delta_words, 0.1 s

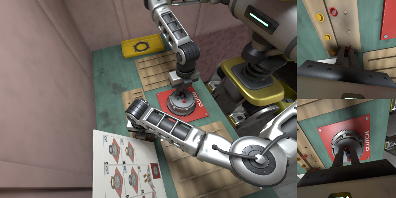R 101 515 369, 0 100 0, 96 0 27, 21. L -66 573 192, 0 100 0, 99 0 -17, 14. Base. Camera 599, -8 84 54, 100 9 0

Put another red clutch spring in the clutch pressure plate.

R left 2 up 6 away 1 tipaway 0 open 8 L right 0 tipaway 0 close 7 B500500500
